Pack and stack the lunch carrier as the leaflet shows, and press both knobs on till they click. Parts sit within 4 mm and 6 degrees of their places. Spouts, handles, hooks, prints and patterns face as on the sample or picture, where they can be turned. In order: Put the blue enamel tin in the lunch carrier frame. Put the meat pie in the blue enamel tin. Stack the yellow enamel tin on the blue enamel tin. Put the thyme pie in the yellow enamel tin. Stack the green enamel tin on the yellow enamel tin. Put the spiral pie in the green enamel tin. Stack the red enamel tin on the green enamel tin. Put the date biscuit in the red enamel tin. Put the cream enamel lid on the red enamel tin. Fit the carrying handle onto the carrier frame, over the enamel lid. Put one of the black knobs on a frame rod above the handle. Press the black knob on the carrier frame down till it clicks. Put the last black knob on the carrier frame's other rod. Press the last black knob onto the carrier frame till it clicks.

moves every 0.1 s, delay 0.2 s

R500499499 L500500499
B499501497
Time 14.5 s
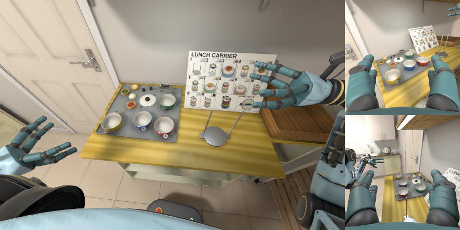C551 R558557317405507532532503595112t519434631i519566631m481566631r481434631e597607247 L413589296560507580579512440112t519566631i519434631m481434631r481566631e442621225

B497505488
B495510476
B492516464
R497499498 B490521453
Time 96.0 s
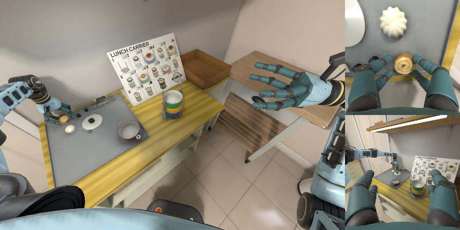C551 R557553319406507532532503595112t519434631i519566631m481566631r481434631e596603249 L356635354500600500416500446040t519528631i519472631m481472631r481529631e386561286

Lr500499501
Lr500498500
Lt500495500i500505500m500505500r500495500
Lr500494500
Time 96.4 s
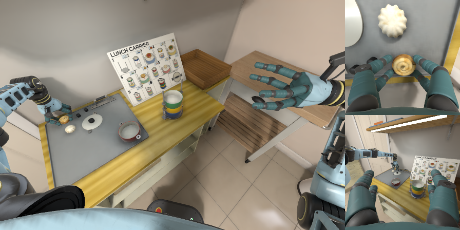C551 R557553319406507532532503595112t519434631i519566631m481566631r481434631e596603248 L356636354500600500416500446041t519528631i519472631m481472631r481530632e387562286

Lt500495500i500505500m500505500
Lt500499500i500505500m500500499r500499500
Lt500497499i500505499m500505499r500495499
Lt500496498i500506498m500507498r500493498
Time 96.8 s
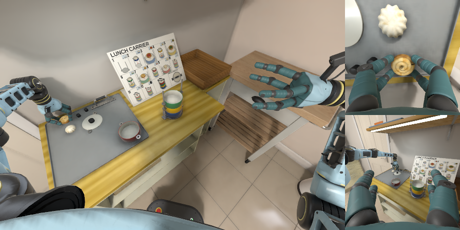C551 R557553319406507532532503595112t519434631i519566631m481566631r481434631e596603248 L356636354500600500416500446033t519525631i519475631m481475631r481527632e387562286

Lt500496499i500504499m500506499
Li500504499r500495499
hold
hold
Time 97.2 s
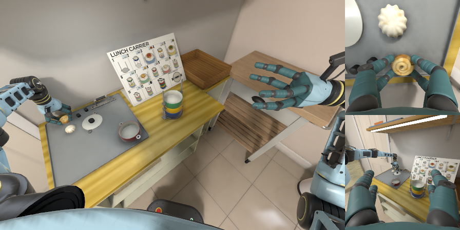C551 R557553319406507532532503595112t519434631i519566631m481566631r481434631e596603248 L356636354500600500416500446031t519524631i519476631m481475631r481526631e387562286

L501495499
L503490499500501500500
L511481500500504500500
L522473501500509500500
L537469503500515500500
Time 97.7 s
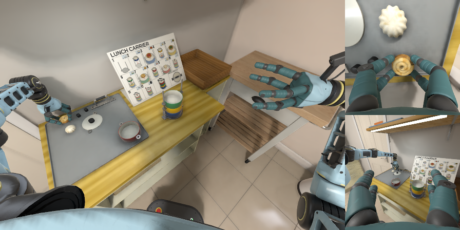C551 R557553319406507532532503595112t519434631i519566631m481566631r481434631e596603248 L356635354500600500416500446031t519523631i519476631m481476631r481525631e386561286

L551468504500520500500
L560469505500524500500
L565470506500526500500i500505499m500505499r500495499
L567471506500526499500
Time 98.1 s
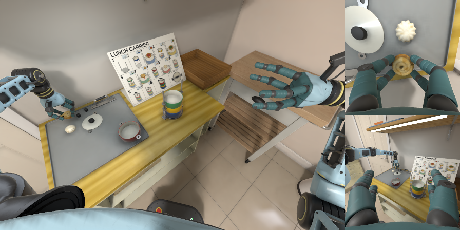C551 R557553319406507532532503595112t519434631i519566631m481566631r481434631e596603249 L367627356500600500409500459031t519523631i519476631m481476631r481525631e383558282

L567471506500527499500e502493507
L568471506500527499500
L568471506500527499500
L568471506499527500500
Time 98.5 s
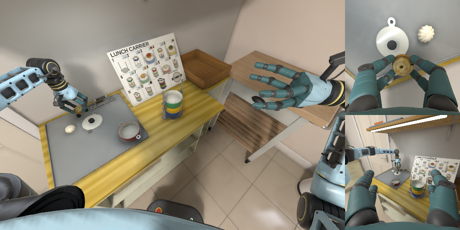C551 R557553319406507532532503595112t519434631i519566631m481566631r481434631e596603249 L386618358500600501401500486030t519523631i519477631m481477631r481525631e382556281

L568471506499527500500
L568471506500527500500
L568471506500527499500
L567471506500527499500
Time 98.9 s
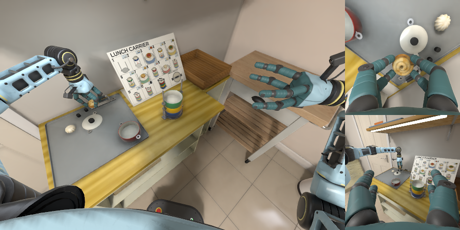C551 R557553319406507532532503595112t519434631i519566631m481566631r481434631e596603249 L407610360499600500401499514030t519523631i519477631m481477631r481524631e385554285

L567471506499527499500e524493530
L567471506500527500500
L567471506500527500500
L567472506500526500500
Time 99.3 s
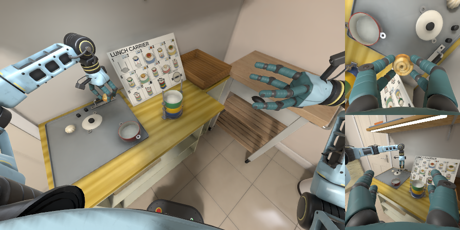C551 R557553319406507532532503595112t519434631i519566631m481566631r481434631e596603248 L427601362500600500409500541030t519523631i519477631m481478631r481524631e390553293

L567473506500526499500
L568475506500526499500
L568477506500527499500
L568481506500527500500
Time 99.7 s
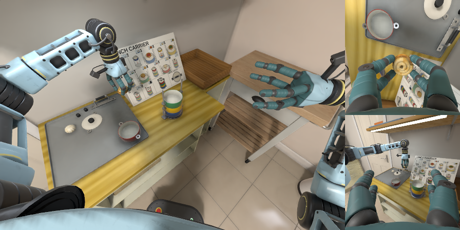C551 R557553319406507532532503595112t519434631i519566631m481566631r481434631e596603249 L444593364500600500421500562029t519523631i519477631m481478631r481524631e400550302

L569484506500527500500
L570488506500527500500
L570491506500526499500i500505498m500503499r500497499
L569494506501526499500
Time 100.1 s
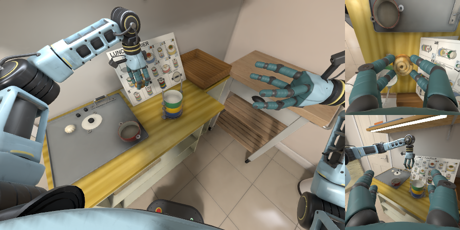C551 R557553319406507532532503595112t519434631i519566631m481566631r481434631e595603249 L468587366500600499445501583029t519523631i519477631m481478631r481524631e414548310

L567496506501526499500
L560498505501524499500i500504499
L550499504501520500500
L537500502501514500500m500502500
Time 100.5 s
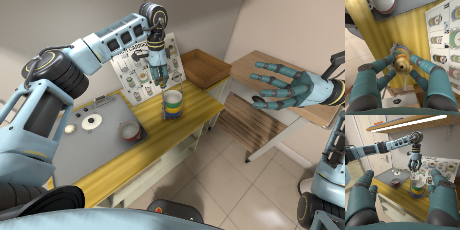C552 R557553318406507532532503595112t519434631i519566631m481566631r481434631e595603248 L488585368500600499469501595029t519523631i519478630m481478630r481524631e432545315

L525500501501509500500
L514499500
L506499500
hold
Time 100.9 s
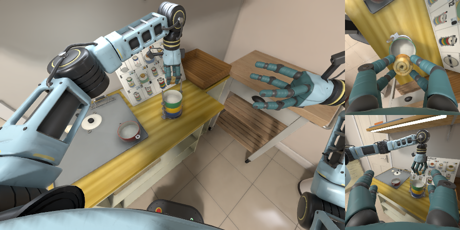C552 R557553318406507532532503595112t519434631i519566631m481566631r481434631e595603248 L500585369500600499484501599029t519523631i519478630m481478631r481524631e446544316

hold
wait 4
L497500498
L496500498
hold
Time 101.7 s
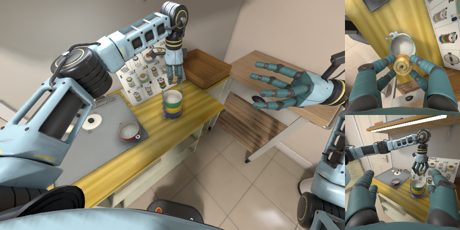C552 R557553318406507532532503595112t519434631i519566631m481566631r481434631e595603248 L501585369500600500485500599029t519523631i519478630m481479631r481524631e448544316

hold
hold
hold
L498504498
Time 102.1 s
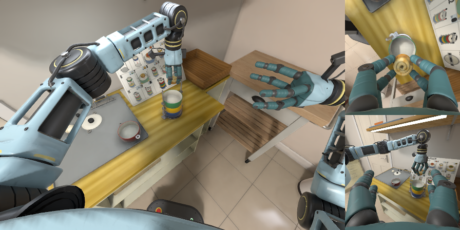C552 R557553318406507532532503595112t519434631i519566631m481566631r481434631e595603248 L501585369500600500485500599029t519523631i519478630m481479631r481523631e447544316

L498510498
L497523497
L497535497500500499500
L497547497
L498554498
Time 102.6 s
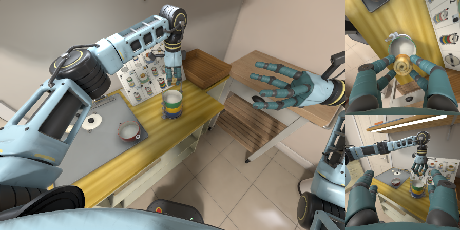C551 R557553318406507532532503595112t519434631i519566631m481566631r481434631e595603248 L500587369500600500485500599029t519523631i519478630m481479631r481523631e446545316

L498554498
L499549498
L499537498
L499525498i500502500m500501500r500498500
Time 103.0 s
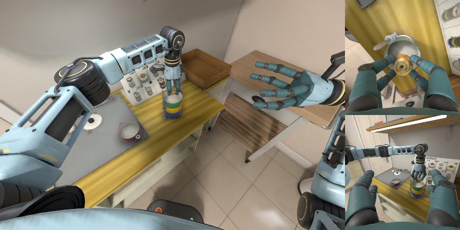C552 R557553318406507532532503595112t519434631i519566631m481566631r481434631e595603248 L500602369500600499485501599028t519523631i519478630m481479631r481523631e444552316

Lt500499500i500501500r500499500
L499505499t500501500i500499500m500499500r500501500
L499500499t500504500i500497500m500497500r500504500
L499498499m500496500
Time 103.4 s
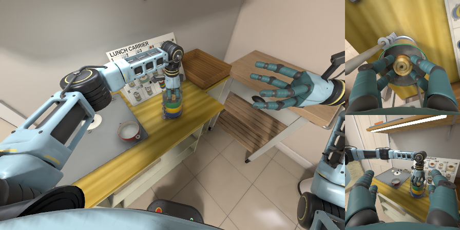C552 R557553318406507532532503595112t519434631i519566631m481566631r481434631e595603248 L500612369501600499485501599029t519522631i519478631m481478631r481523631e443557316

Lm500496500
L499498499i500498500m500497500r500501500
Lt500501500i500498500m500498500
hold
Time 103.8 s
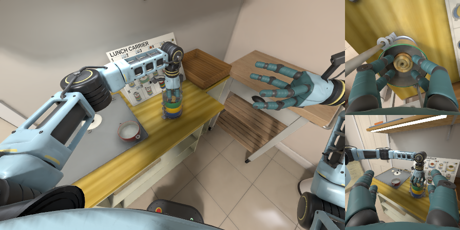C552 R557553318406507532532503595112t519434631i519566631m481566631r481434631e595603248 L500612369501600499485501599035t519526631i519475631m481475631r481527631e443557316

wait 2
L499498499
L499496500t500495500i500505500m500505500r500496500
hold
Lt500495500m500505500r500496500
Lt500496500i500505500m500505500r500496500
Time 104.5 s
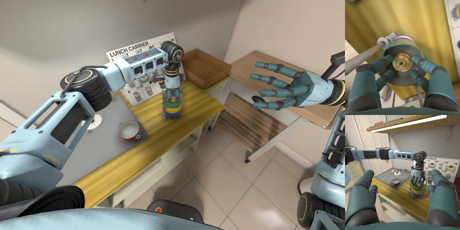C552 R557553318406507532532503595112t519434631i519566631m481566631r481434631e595603248 L500612369501600499485501599033t519525631i519475631m481475631r481526631e444557316

Lt500496500m500504500r500496500
Lr500496500
Lt500497499i500504499m500504499r500496499
Lt500499500i500501500m500501500r500498500
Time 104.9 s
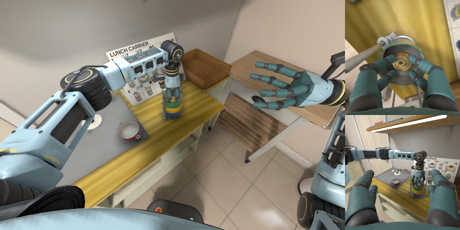C552 R557553318406507532532503595112t519434631i519566631m481566631r481434631e595603248 L500611369501600499485501599022t519519631i519481631m481481631r481520631e444556316

Lt500498499i500504499m500504499r500496499
L499501499t500501501i500499501m500499501r500501501
L499503499r500500501
Lr500501501
L499503498m500499500
hold
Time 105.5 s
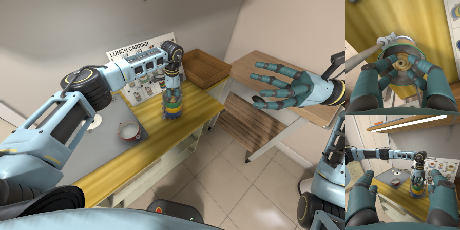C552 R557553318406507532532503595112t519434631i519566631m481566631r481434631e595603248 L500612369501600499485501599020t519518631i519482631m481482631r481518631e444556316

L499501498501499500500
L499500499501497500500
L499499499500495500500
L499499499500490500500
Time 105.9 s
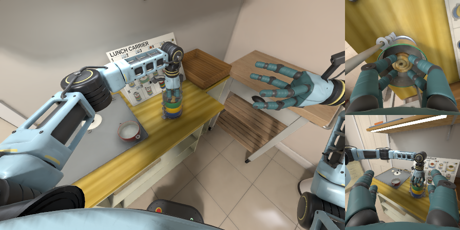C552 R557553318406507532532503595112t519434631i519566631m481566631r481434631e595603248 L500613369501600500485500599021t519519631i519482631m481482631r481518631e444557316

L499499499500484500500
L499499499500480500500
L499500499500477500500
L499500499500476500500
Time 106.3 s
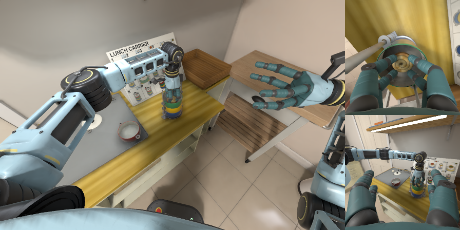C552 R557553318406507532532503595112t519434631i519566631m481566631r481434631e595603248 L500613369500600500474500597021t519519631i519482631m481482631r481518631e444557316

L499500498500476500500
L499499498500476500500
L499499498500476500500
L499499499500475500500
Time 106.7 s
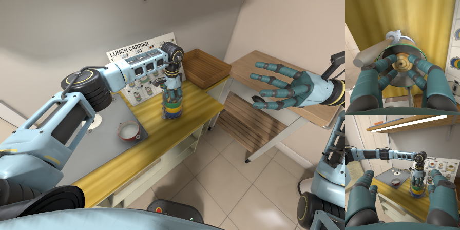C551 R557553318406507532532503595112t519434631i519566631m481566631r481434631e595603248 L500613369500600500451500587021t519519631i519482631m481482631r481518631e444557316

L500499499500475500500
L500499499500475500500
L500500499500476500500
L499500499500476500500
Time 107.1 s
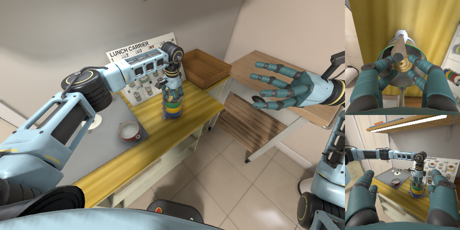C552 R557553318406507532532503595112t519434631i519566631m481566631r481434631e595603248 L500613369500600500431500572021t519519631i519482631m481482631r481518631e444557316

L499500499500476500500
L499499498500476500500
L499499498500476500500
L499499498500476500500
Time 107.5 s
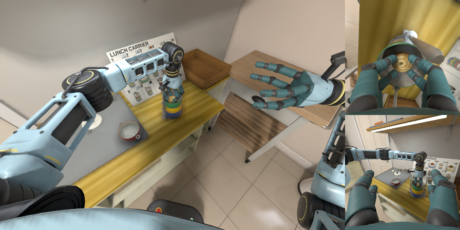C551 R557553318406507532532503595112t519434631i519566631m481566631r481434631e595603248 L500613369500600500415500552021t519519631i519482631m481482631r481519631e444557316

L499500499500475500500
L499500499500476500500
L499500499500477500500
L499500499500482500500
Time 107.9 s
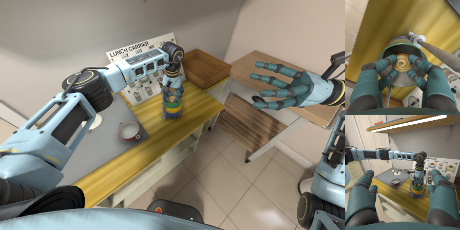C552 R557553318406507532532503595112t519434631i519566631m481566631r481434631e595603248 L500613369500600500405500532021t519519631i519482631m481482631r481519631e444557316

L499499499500487500500
L499499499500492500500
hold
L499498499
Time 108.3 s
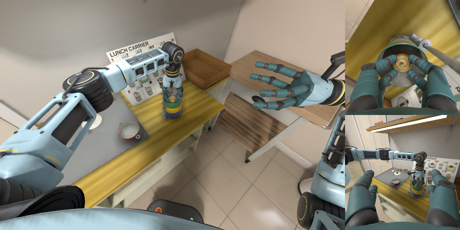C551 R557553318406507532532503595112t519434631i519566631m481566631r481434631e595603248 L500613369500600500401500510021t519519631i519482631m481482631r481519631e444558316

L499496498t500504500i500496500m500496500r500504500
L499494498
L499493498
Lm500498500
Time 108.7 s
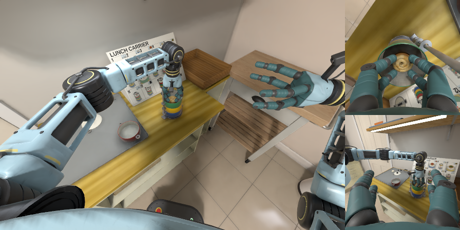C552 R557553318406507532532503595112t519434631i519566631m481566631r481434631e595603248 L500612369500600500400500508025t519521631i519480631m481480631r481520631e444557316

L499496499
hold
hold
hold
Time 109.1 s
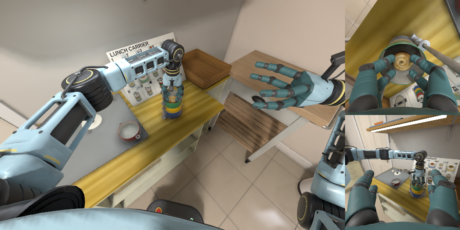C551 R557553318406507532532503595112t519434631i519566631m481566631r481434631e595603248 L500611369500600500400500508029t519523631i519478631m481477631r481522631e444557316

L499500499501504500500t500496500i500504500m500504500r500496500
L499500499501508500500t500496499i500506499m500506499r500494499
L499499499500515500500t500497500i500503500m500504500r500497500
L499499499500521500500t500497499i500505499m500504499r500495499
L499499499500525500500t499500500i500501500m500499500r500499500
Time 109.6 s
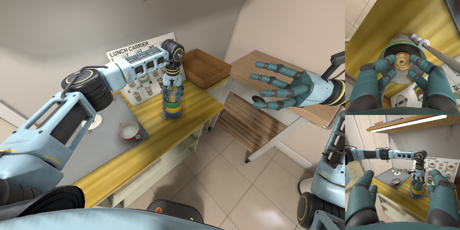C552 R557553318406507532532503595112t519434631i519566631m481566631r481434631e595603248 L500611369500600500401500511023t519520631i519480631m481480631r481520631e444557316

L499499499500527500500t499500500i500499500m500499500r500501500
L499499498500527500500m500499500
L499499498500527500500i500499500r500501500
L499499498500527500500t501500500
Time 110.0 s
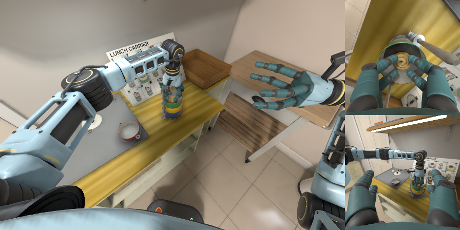C552 R557553318406507532532503595112t519434631i519566631m481566631r481434631e595603248 L500610369500600500406500533019t518518631i519483631m481482631r481517631e444557316

L499499499500528500500
L499499499500528500500
L499499499500528500500
L499499499500527499500
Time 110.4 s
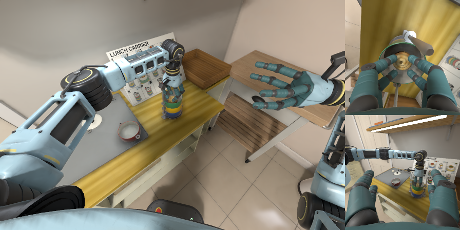C552 R557553318406507532532503595112t519434631i519566631m481566631r481434631e595603248 L500610369500600500419500559021t519519631i519482631m481482631r481518631e444556316

L499499499500527499500
L499499499500527499500
L499499498500527500500
L499499498500527500500
